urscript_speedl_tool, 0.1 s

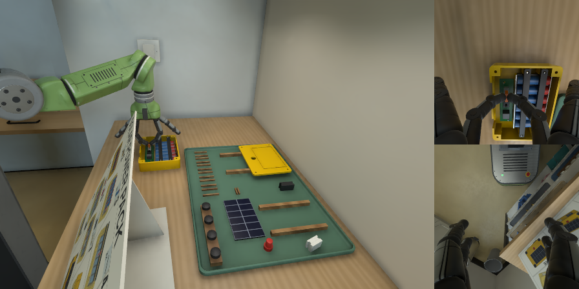R -383 275 81, 0 100 0, 63 0 78, 126, tips 18 -74 147, 18 74 147, -18 74 147, -18 -74 147. L -220 396 722, -2 100 6, 98 0 22, 126, tips 18 103 129, 18 -104 128, -18 -8 144, -18 8 144. Base. Camera 1237, 2 49 87, 100 -5 0

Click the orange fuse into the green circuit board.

speedl(in_tool([0.000, 0.000, 0.000, 0.00, 0.00, 0.00]), a=5) # right
rq_move(0) # right
set_thumb([0.000, 0.000, 0.000]) # right
set_index([0.000, 0.000, 0.000]) # right
set_middle([0.000, 0.000, 0.000]) # right
set_ring([0.000, 0.000, 0.000]) # right
speedl(in_tool([0.008, 0.001, 0.006, 0.01, -0.20, 0.01]), a=5) # left
rq_move(0) # left
set_thumb([0.000, 0.000, 0.000]) # left
set_index([0.000, 0.000, 0.000]) # left
set_middle([0.000, 0.000, 0.000]) # left
set_ring([0.000, 0.000, 0.000]) # left
set_base([0.000, 0.000, 0.00])
